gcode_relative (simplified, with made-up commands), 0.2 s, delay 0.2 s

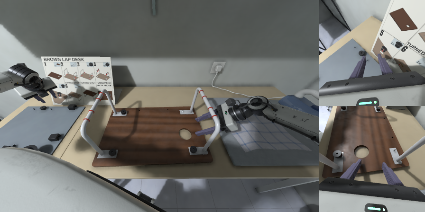R 527 -39 29, -10 67 -74, 99 15 0, 80. L 344 820 94, 17 59 -79, 96 -27 0, 45. Base. Head 22 45. Camera 145 31 502, 66 27 -70, 38 -93 0

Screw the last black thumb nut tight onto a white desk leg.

T2 G91 G1 X-12.7 Y20.4 Z-7.2 A0.4 B-0.1 C-0.8 S45.4
